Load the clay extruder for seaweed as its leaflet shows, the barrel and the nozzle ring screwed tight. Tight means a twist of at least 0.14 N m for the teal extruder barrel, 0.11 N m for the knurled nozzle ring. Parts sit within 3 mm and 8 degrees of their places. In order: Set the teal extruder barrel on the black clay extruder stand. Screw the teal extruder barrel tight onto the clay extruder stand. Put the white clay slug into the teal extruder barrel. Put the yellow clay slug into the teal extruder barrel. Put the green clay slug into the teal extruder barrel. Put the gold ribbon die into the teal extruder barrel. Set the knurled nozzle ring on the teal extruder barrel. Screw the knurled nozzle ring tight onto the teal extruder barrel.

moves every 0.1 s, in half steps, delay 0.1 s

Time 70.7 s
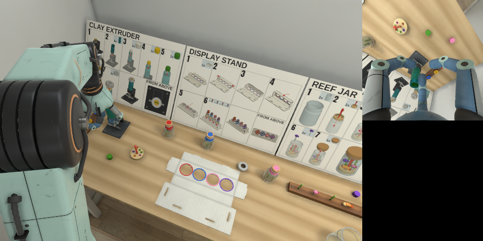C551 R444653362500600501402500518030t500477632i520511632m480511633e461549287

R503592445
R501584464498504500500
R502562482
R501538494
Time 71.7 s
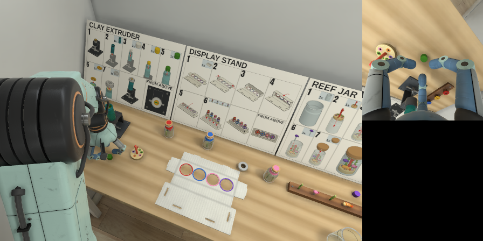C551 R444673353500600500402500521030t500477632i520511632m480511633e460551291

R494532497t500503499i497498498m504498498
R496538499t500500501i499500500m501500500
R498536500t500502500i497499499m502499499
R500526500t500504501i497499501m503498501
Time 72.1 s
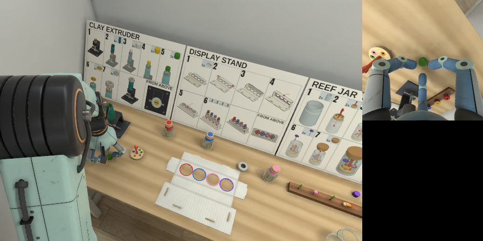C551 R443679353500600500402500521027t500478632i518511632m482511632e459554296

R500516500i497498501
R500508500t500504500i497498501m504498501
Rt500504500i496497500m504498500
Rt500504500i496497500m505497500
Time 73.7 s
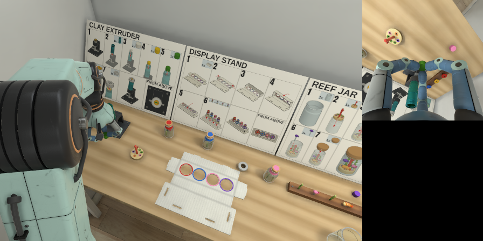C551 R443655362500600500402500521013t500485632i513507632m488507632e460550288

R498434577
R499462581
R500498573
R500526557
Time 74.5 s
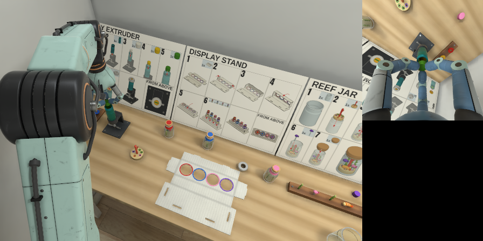C551 R443645385500600500402500522013t500484632i512507632m488507632e458559303

hold
hold
R500502502
R500504502
hold
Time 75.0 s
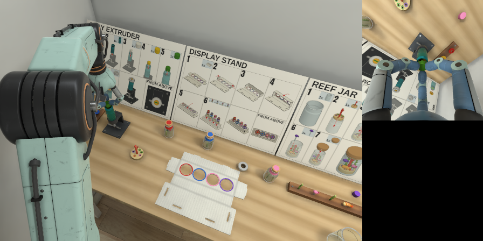C551 R443647385500600500402500522013t500484632i513507632m488507632e458559304

R500502500t500505497i495496497m506496496
R500502500
hold
hold
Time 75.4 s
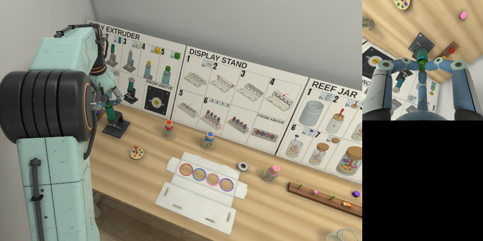C551 R443647385500600500402500522013t500484632i513507632m488507632e458559304

R500504500
R500508500
R500510500
R500508498t500504497i496497497m504497497
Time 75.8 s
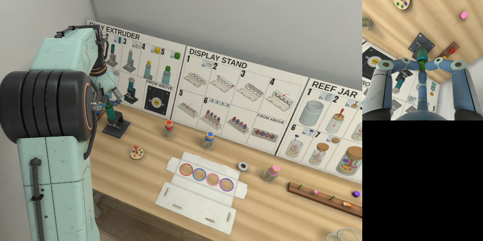C551 R443648385500600500402500522013t500484632i513507632m488507632e458560304

R500508500t500501499i498499499m501499499
Rt500499500i501501500m499501500
R500502500t500497500i503502500m497502500
Rt500494500i505503500m495503500
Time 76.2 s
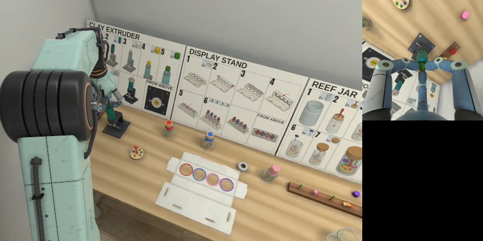C551 R443650385500600500402500522014t500484632i513507632m488507632e458560304

Rt500494500i506504500m493504500
hold
hold
hold
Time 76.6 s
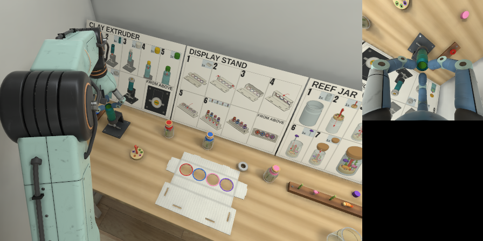C551 R443650385500600500402500522028t500478632i519511632m481511632e458560304

R494480501500504500500t500498500i502502500m498501500
R484462502500508500500t500498500
R462460505500518500500
R439476508500528498500
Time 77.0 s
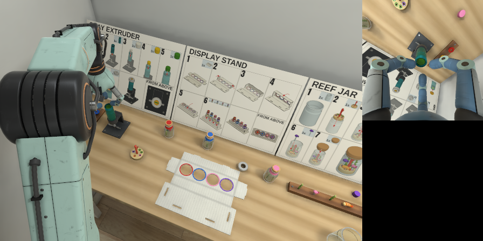C551 R440644386500600500403500526032t500476632i521512632m479512632e456559304

R421512513500534498500
R415546513500534500500
R425576514500526500500
R445594511500512500500
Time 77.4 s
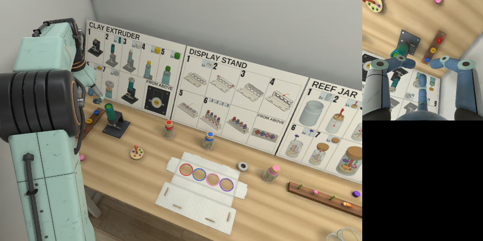C551 R426647388501600500411501546033t500475632i521513632m479512632e450563308

R467594510500490502500
R485582508501472504500
R496556503501476504500
R500534500
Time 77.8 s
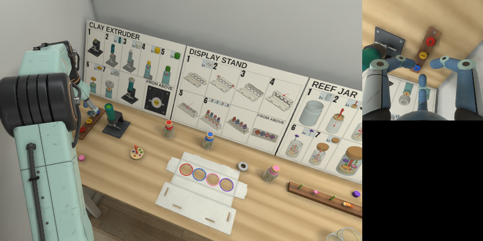C551 R417668390500600499408501540033t500475632i521513632m479512632e445572316

R500516500
hold
R500500500
hold
hold
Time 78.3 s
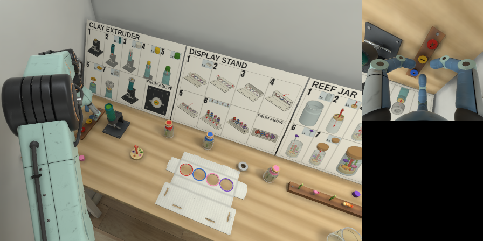C551 R417671391500600500408500538033t500475632i521513632m479512632e445573317

R500516500t500502500i499499500m501499500
R498530500t500504499i496497498m504498498
R498536502t500501500i499499500m501500500
R500532502t500502499i497498499m503498499
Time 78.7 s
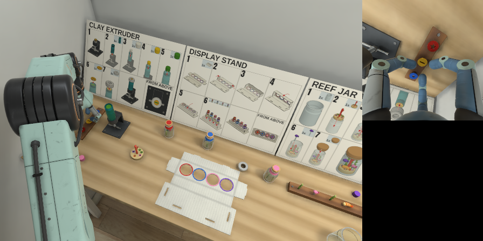C551 R417677391500600500408500538028t500478632i519511631m481511631e444575318

R502524500t500503500i497498501m503498501
R500514500t500503501m503498501
Rt500503501i497498501m503498501
R500502500t500503501i496498501m504498501
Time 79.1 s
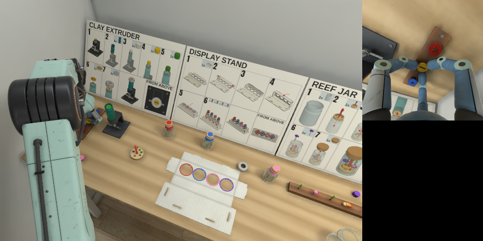C551 R417680391500600500408500538022t500481632i516509632m483509632e444576319

Rt500504500i496498500m504498500
Rt500499500i499500500m501500500
Rt500501498i497498497m503498497
Rt500502497i495497496m504497496
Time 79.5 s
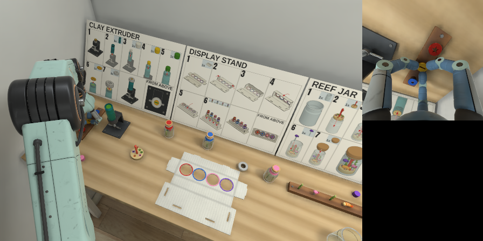C551 R417680391500600500408500538018t500482632i514508633m486508633e444576319

R500498498t500503498i496498497
R500474498500502500500m504498498
R502446500502506498500
R508414497502520498500
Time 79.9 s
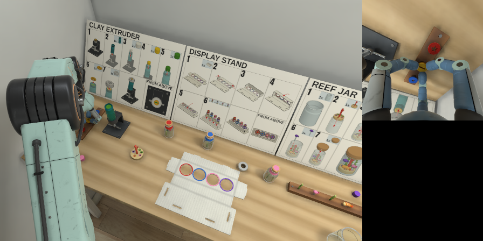C551 R417676391500600500408500540018t500482632i514508632m486508632e444575319

R517392492500532498500
R535382489
R553388487498498500500
R571406486498486500500
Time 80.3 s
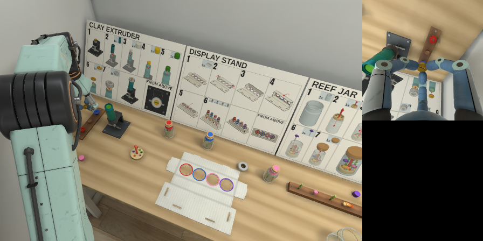C551 R424650388501600500414500551018t500482632i514508632m486508632e450564309

R581434487500484500500
R579476489500484500500
R567514491498486500500
R540532495
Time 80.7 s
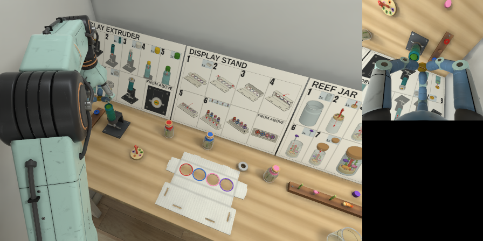C551 R441643385500600500409500541018t500482632i514508632m486508632e457559303

R514532498
R502520500
hold
R500502500
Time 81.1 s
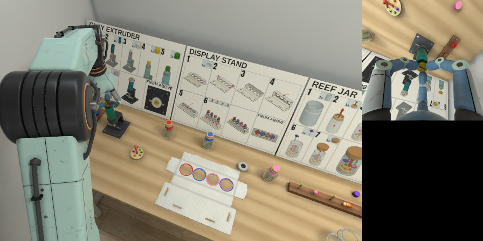C551 R443648385500600500409500540018t500482632i514508632m486508632e458559304

hold
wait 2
R500504500
R502508500
R502508500
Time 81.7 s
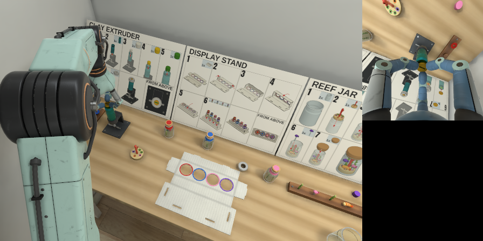C551 R443649385500600500409500541018t500482632i514508632m486508632e458559304

R500506500
R500506500
R500504500
R500502500
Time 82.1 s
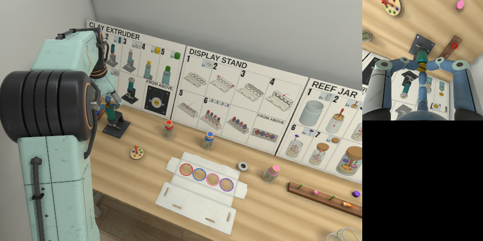C551 R443650385500600500409500541018t500482632i514508632m486508632e458560305

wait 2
Rt500501500i498499499m502499499
Rt500501500i499500500m501500500
Rt500498500i502501500m498501500
Rt500495500i504502500m496502500
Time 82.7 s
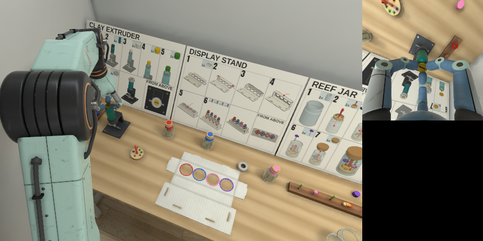C551 R443650385500600500409500541018t500482632i514509632m486508632e458560305

Ri505503500m495503500
hold
hold
Rm499501500
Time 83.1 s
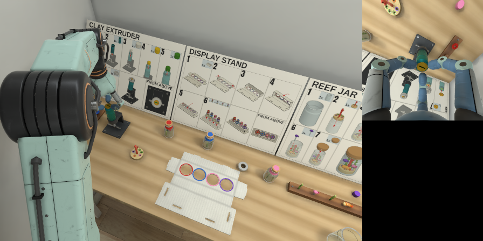C551 R443650385500600500409500541028t500477632i519511632m481511632e458560305

R502498500t500495500i505503500m495503500
R508482497t500492500i508504500m492504500
R517464494500498500500
R548458485500490500500
